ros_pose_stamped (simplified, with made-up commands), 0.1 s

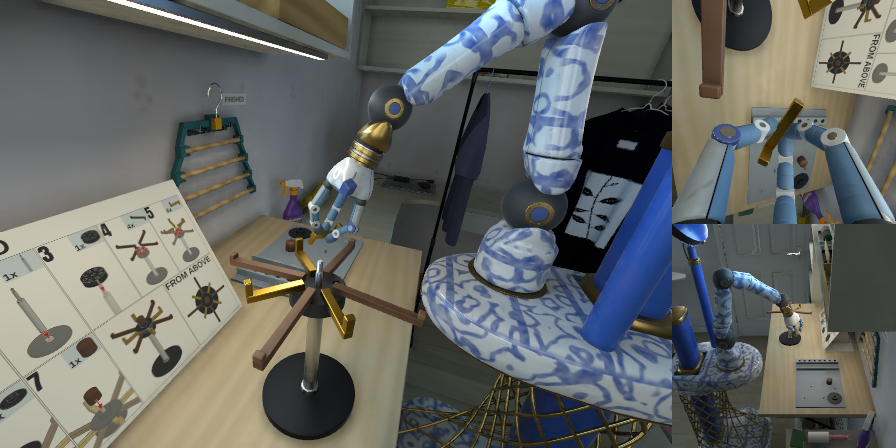R 439 161 1054, 33 17 -93, 89 -39 24, 8, tips 0 -16 146, 6 7 143, -8 7 143. Base. Camera 278 676 1316, 24 -88 -41, -95 -30 9
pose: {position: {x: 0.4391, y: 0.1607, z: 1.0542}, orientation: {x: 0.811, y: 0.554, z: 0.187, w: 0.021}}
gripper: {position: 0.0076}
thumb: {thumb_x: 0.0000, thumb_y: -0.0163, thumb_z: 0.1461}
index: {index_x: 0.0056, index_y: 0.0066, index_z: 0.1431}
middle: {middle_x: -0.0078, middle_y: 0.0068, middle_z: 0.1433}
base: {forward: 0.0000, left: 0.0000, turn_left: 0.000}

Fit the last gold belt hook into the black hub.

pose: {position: {x: 0.4123, y: 0.1945, z: 1.0899}, orientation: {x: 0.852, y: 0.493, z: 0.178, w: -0.014}}
gripper: {position: 0.0000}
thumb: {thumb_x: 0.0000, thumb_y: -0.0044, thumb_z: 0.1400}
index: {index_x: -0.0022, index_y: -0.0012, index_z: 0.1371}
middle: {middle_x: 0.0000, middle_y: 0.0000, middle_z: 0.1373}
